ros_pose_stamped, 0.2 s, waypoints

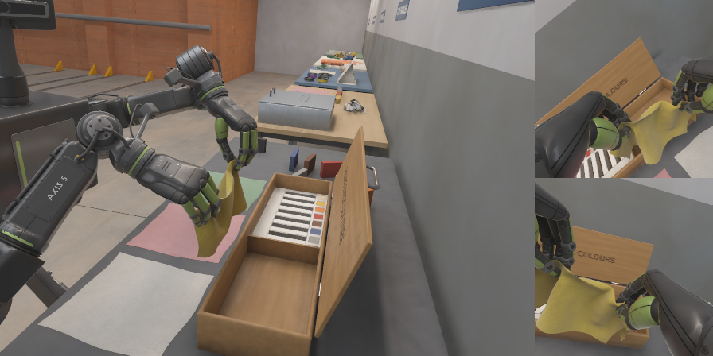R 527 -50 1028, 28 42 -87, 96 -12 25, 0, tips 16 43 123, 22 55 126, 5 54 124, -13 50 122, -28 52 109. L 525 69 1077, 7 -12 -99, -99 9 -8, 0, tips 16 -45 122, 22 -58 126, 4 -55 124, -12 -52 122, -28 -54 109. Base. Camera 804 -595 1357, -27 88 -39, 94 32 7
right_pose: {position: {x: 0.5273, y: -0.0497, z: 1.0281}, orientation: {x: -0.705, y: -0.660, z: -0.252, w: 0.058}}
right_gripper: {position: 0.0000}
right_thumb: {thumb_x: 0.0159, thumb_y: 0.0426, thumb_z: 0.1226}
right_index: {index_x: 0.0217, index_y: 0.0552, index_z: 0.1257}
right_middle: {middle_x: 0.0046, middle_y: 0.0543, middle_z: 0.1242}
right_ring: {ring_x: -0.0127, ring_y: 0.0496, ring_z: 0.1215}
right_little: {little_x: -0.0278, little_y: 0.0516, little_z: 0.1095}
left_pose: {position: {x: 0.5251, y: 0.0694, z: 1.0768}, orientation: {x: 0.672, y: -0.738, z: 0.069, w: 0.015}}
left_gripper: {position: 0.0000}
left_thumb: {thumb_x: 0.0164, thumb_y: -0.0452, thumb_z: 0.1221}
left_index: {index_x: 0.0219, index_y: -0.0582, index_z: 0.1258}
left_middle: {middle_x: 0.0038, middle_y: -0.0550, middle_z: 0.1236}
left_ring: {ring_x: -0.0124, ring_y: -0.0522, ring_z: 0.1218}
left_little: {little_x: -0.0279, little_y: -0.0540, little_z: 0.1095}
base: {forward: 0.0000, left: 0.0000, turn_left: 0.000}

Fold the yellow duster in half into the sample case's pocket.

right_pose: {position: {x: 0.5238, y: -0.0562, z: 1.0255}, orientation: {x: -0.687, y: -0.690, z: -0.221, w: 0.059}}
right_thumb: {thumb_x: 0.0168, thumb_y: 0.0536, thumb_z: 0.1184}
right_index: {index_x: 0.0205, index_y: 0.0445, index_z: 0.1216}
right_middle: {middle_x: 0.0047, middle_y: 0.0520, middle_z: 0.1232}
right_ring: {ring_x: -0.0127, ring_y: 0.0500, ring_z: 0.1216}
right_little: {little_x: -0.0277, little_y: 0.0521, little_z: 0.1095}
left_pose: {position: {x: 0.5195, y: 0.0667, z: 1.0677}, orientation: {x: 0.669, y: -0.741, z: 0.065, w: 0.018}}
left_gripper: {position: 0.0004}
left_thumb: {thumb_x: 0.0169, thumb_y: -0.0551, thumb_z: 0.1180}
left_index: {index_x: 0.0203, index_y: -0.0493, index_z: 0.1222}
left_middle: {middle_x: 0.0039, middle_y: -0.0549, middle_z: 0.1238}
left_ring: {ring_x: -0.0124, ring_y: -0.0521, ring_z: 0.1218}
left_little: {little_x: -0.0278, little_y: -0.0540, little_z: 0.1095}
